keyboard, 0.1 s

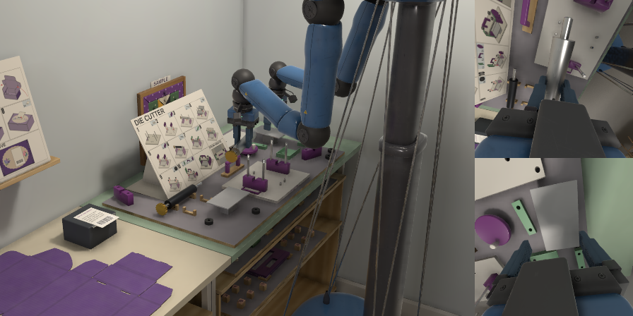R 161 898 2452, -4 100 2, 58 0 81, 94. L 29 805 2008, 2 100 8, 92 2 -39, 31. Base. Camera 1001, 0 39 92, 100 -1 0

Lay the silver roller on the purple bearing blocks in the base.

R> a4 f1 w8 k1 l1 L> d19 f4 w16 e1 x31
